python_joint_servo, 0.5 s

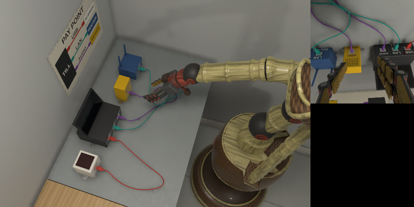R joints -9 -18 18 117 0 24 2, 557 84 206, 61 10 -78, -12 99 2, 70. Torso joints 69. Camera 234 709 1408, 21 -42 -88, -90 -43 -1
arm.servo_j([-0.157, -0.314, 0.311, 2.050, -0.002, 0.422, 0.042])
arm.gripper.move(0.070)
torso.move(0.069)

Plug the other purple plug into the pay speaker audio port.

arm.servo_j([-0.152, -0.316, 0.309, 2.051, 0.015, 0.425, 0.026])
